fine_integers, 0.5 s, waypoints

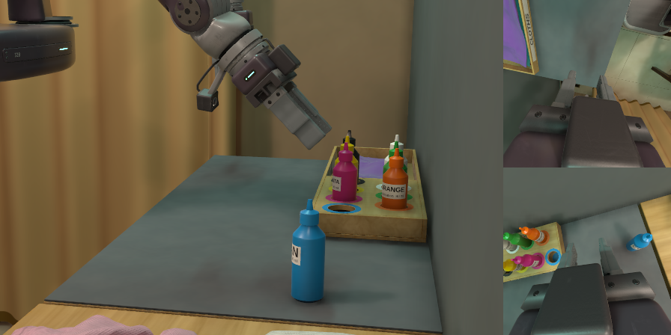R 632 -230 175, 70 -4 -71, -8 -100 -2, 42. L 410 295 200, 8 0 -100, -100 -1 -8, 40. Base. Camera 724 -1203 337, -17 96 -21, 98 18 1
63153,-22990,17489,28925,-1207,11848,4224,41004,29525,20031,-21870,21739,-915,4047,0,0,0

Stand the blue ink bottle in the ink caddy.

62845,-36491,15114,27813,-4250,11385,4224,41014,29493,20039,-21866,21734,-903,4047,7,19,1
